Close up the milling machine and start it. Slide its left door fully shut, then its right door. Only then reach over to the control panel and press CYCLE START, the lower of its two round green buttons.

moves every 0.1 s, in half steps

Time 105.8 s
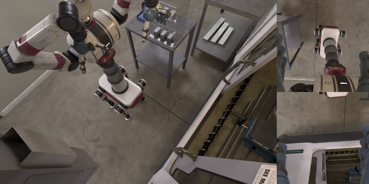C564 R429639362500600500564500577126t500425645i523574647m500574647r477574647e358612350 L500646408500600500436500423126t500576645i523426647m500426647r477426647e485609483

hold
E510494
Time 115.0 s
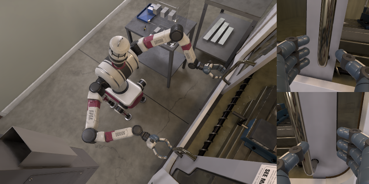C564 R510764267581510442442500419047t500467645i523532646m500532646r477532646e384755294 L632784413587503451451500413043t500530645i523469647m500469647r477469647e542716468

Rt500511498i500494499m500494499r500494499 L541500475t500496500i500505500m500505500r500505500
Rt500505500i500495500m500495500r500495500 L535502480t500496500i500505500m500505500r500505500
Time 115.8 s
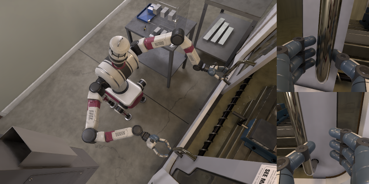C564 R510764267581510442442500419021t500479645i523518647m500518647r477518647e384755294 L640784409587504451451500413022t500520644i523480646m500480646r477480646e544722464

Rt500501500i500498499m500498499r500498499 L498500490t500496500i500504500m500504500r500504500
Rt500505500i500495500m500495500r500495500 L488500483t500496500i500504500m500504500r500504500
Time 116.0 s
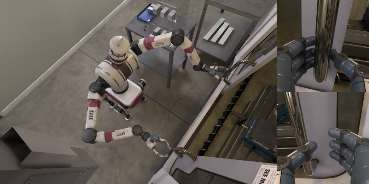C564 R510764267581510442442500419020t500481644i523518646m500519646r477519646e384755294 L640784408587504451451500413019t500519644i523482646m500482646r477482646e544722463

Ri500496500m500496500r500496500 L474500468500502500500t500496500i500504500m500504500r500504500
Ri500496500m500496500r500496500 L461502452t500496500i500499500m500504500r500504500
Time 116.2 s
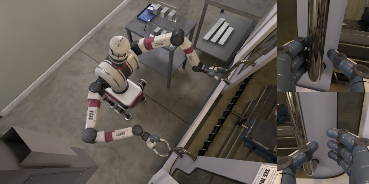C564 R511764268581510442442500419014t500484645i523515646m500515646r477515646e384755294 L638784405587503451451499413020t500516644i523477648m500478648r477479648e544721462

Rt500505500i500495500m500495500r500495500 L442500430502506499500t500496500i500503499m500502499r500502499
Rt500505500 L424500409t500496500i500506498e482480445
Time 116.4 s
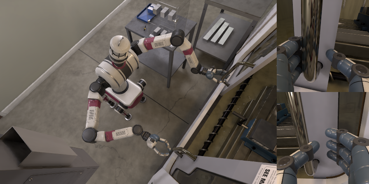C564 R511764268581510442442500419009t500486645i523512647m500513647r477513647e384755294 L633784399586503450450500414025t500514644i523470649m500471649r477473649e543720459

Rt500505500i500495500m500495500r500495500 L415500398500506500500t500496501i500507498m500508498r500507498e478480436
Rt500505500i500495500m500495500r500495500 L414500396500506500500t500496501i500507498m500508498r500507498
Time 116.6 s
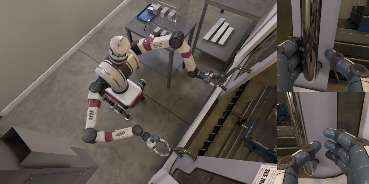C564 R511764267581510442441500419004t500489645i523510647m500510647r477510647e384755294 L625784389585503448448500415022t500512645i523470649m500472649r477473648e541718453

R501500497t500505500i500495500m500495500r500495500 L422500404t500496500m500507498
R506500493t500505500i500495500m500495500r500495500 L430500413500504500500t500495500i500505498r500505498
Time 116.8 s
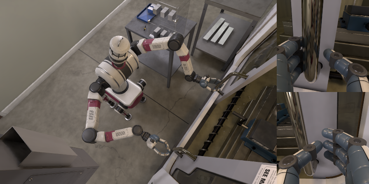C564 R511764267581510442442500419000t500491645i523507647m500507647r477507647e385755294 L617784380585503447447500415019t500509645i523471648m500473648r477474648e539717447

R514502487t500507496i500496498m500496498r500496498 L442500430500504500500t500493497i500508498m500509498r500508498
R519502485t500518491i500491496m500490496r500491496 L453500444500504500500t500485492i500514496m500514496r500513496
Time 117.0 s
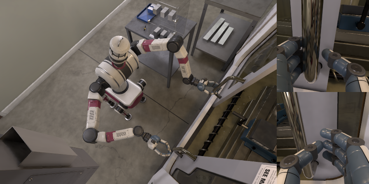C564 R513764266581510442442500419000t500493644i523504646m500507647r477504646e386755294 L612784374584503446446500416014t500506644i523473647m500474648r477476647e537717443

R523502483t500516492 L464500459t500477484i500520494m500520493r500519494
R524502480t500508497i500498500m500493498r500498500 L473500468t500478484i500520494m500520493r500519494
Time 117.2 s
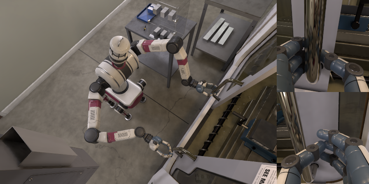C564 R515765264581510442442500419000t500496643i523499644m500508647r477500644e388755294 L610784371584503445445500416003t500499640i523477646m500479646r477480646e536717441

R522502481t500499500i500504502m500496498r500504502 L476500476t500482487i500518494m500518494
R521502484m500496498 L475500483t500484489i500515495
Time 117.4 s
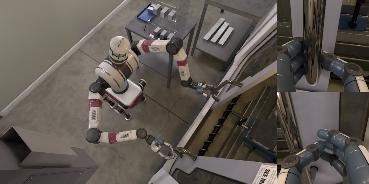C564 R518765262581511442442500419000t500495644i523501645m500509647r477501645e391755294 L609784368584503445445500416000t500496638i523480646m500482645r477484645e535717439

R516500486 L472498482t500485490
R508502490 L471498480i500515495r500513496
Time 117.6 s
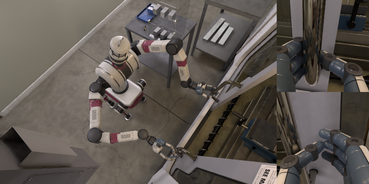C564 R520765260581511442442500419000t500494644i523503645m500508647r477503645e393755294 L608784367583503445445500416000t500496638i523480646m500482645r477484645e535717438

R503500497 L473500484t500485490
hold
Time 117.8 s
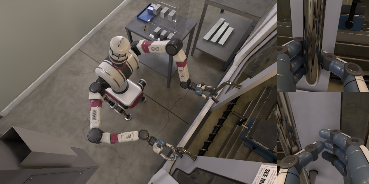C564 R521765260581511442442500419000t500494644i523503646m500508647r477503646e394755294 L607784366583503445445500416000t500496639i523481645m500483645r477485645e534717437

R498498501 Lt500484489i500515495m500515495
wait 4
R495498498
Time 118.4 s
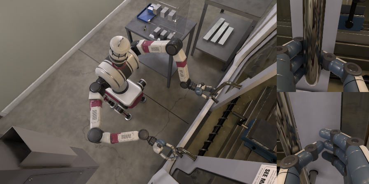C564 R521765260581510442442500419000t500494644i523503646m500508647r477503646e394755294 L607784366583503445445500417000t500496639i523481646m500483645r477484645e534717437

hold
R496498500
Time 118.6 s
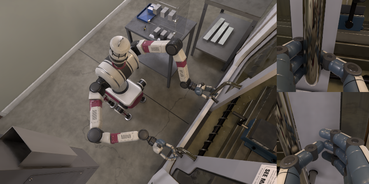C564 R520765260581511442442500419000t500494644i523503646m500508647r477503646e394755294 L607784366583503445445500417000t500496639i523481646m500483645r477484645e534717437

hold
hold
R503500507500498500500 L486498498t500490493i500509497m500509497r500508497
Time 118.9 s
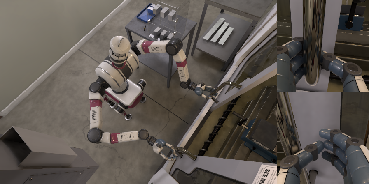C564 R520765260581511442442500419000t500494644i523503646m500508647r477503646e394755294 L607784366583503445445500417000t500496639i523481646m500483645r477484645e534717437

R515500519500496500500 L487498499t500498499i500502500m500502500r500502500
R529498535500494500500 L491498504t500501500i500499500m500499500r500499500
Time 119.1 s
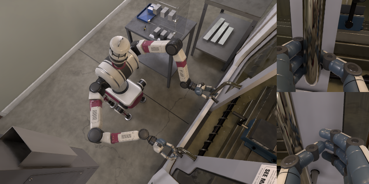C564 R521765261581511443442500418000t500496643i523503646m500509647r477503646e394755294 L607784366583503445445500417000t500496639i523480646m500482646r477483645e534717437

R546498554500492500500m500496499 L496500511t500502500i500498500m500498500r500498500e497496499
R568498579500490500500t500496501 L502500514t500503499i500498499m500498499r500498499
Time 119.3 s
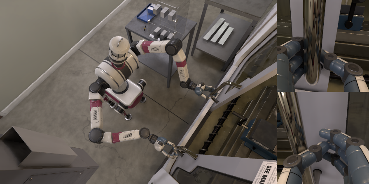C564 R525765266583511445445500417000t500503640i523503646m500513649r477503646e396754294 L607784366583503444444500417002t500499640i523477647m500479646r477481646e534717437

R585498596500488500500 L506500519t500510501i500495500m500495500r500495500
R593500600500488500500e584508517 L511502519t500526503i500486500m500485500r500485501
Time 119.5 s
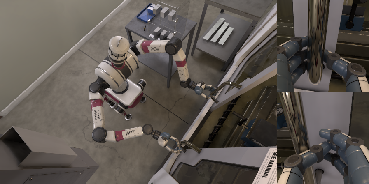C564 R530765272585511448448500415000t500504639i523503646m500514649r477503646e402754295 L607784367583503445445500417008t500503641i523476646m500478646r477480645e535717438

R594500598498488501500m500492497e587510522 L513504518i500495501m500495501r500494501
R590500593500490500500t500490504 L504504514t500530501i500491500m500491500r500490500
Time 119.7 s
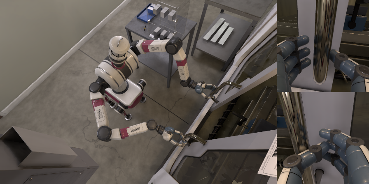C564 R541765284588511454453500412000t500502640i523503646m500513649r477503646e410755297 L608784370584503445445500416033t500521643i523468647m500470647r477471646e535717439

R586500589500490500500 L492502512t500523501i500487500m500487500r500486500
R584500585500490500500m500493498 L480502518t500523501i500478500m500478500r500478500
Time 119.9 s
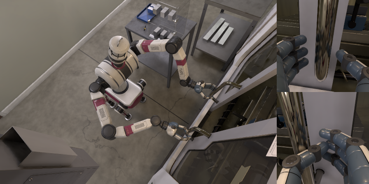C564 R548765293590510457457500410000t500501640i523503646m500512648r477503646e417755299 L606784371584503445445500416055t500535644i523461647m500462647r477463647e535716440

R585500587500490500500m500494498 L469502529t500520501i500478500m500478500r500478500
R588500588500490500500 L464504538i500487500m500487500r500487500
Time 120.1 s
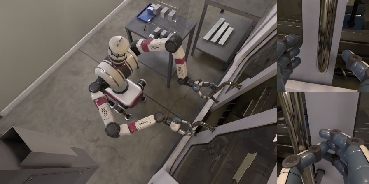C564 R555765301591510461461500408000t500501640i523503646m500512649r477503646e424755302 L602784374584503445445500416080t500546645i523447647m500448647r477449647e535714441

R590500589500490500500t500492503e585506547 L461508546i500497499m500497499r500496499
R590500587500492500500e583506553 L464512551i500503500m500503500r500502500
